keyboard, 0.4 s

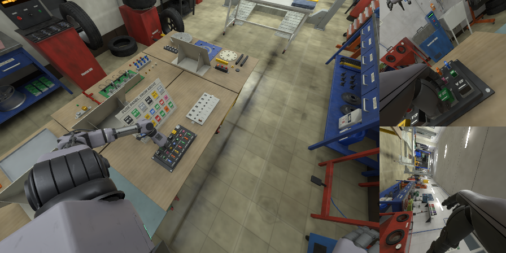R 507 493 -138, 95 30 -3, 19 -52 84, 96, tips 15 -12 123, 26 105 124, 5 106 125, -16 106 122, -40 102 103. L -197 855 312, 1 100 0, -82 1 57, 22, tips 15 -28 124, 22 -65 125, 5 -65 125, -12 -42 56, -28 -40 51. Base. Camera 1763, 0 87 49, 100 0 0

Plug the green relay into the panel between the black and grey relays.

L> a1 f5 s1 e1 x15 thumb 1 0 -1 ring 0 -1 -1 little 0 -1 -1
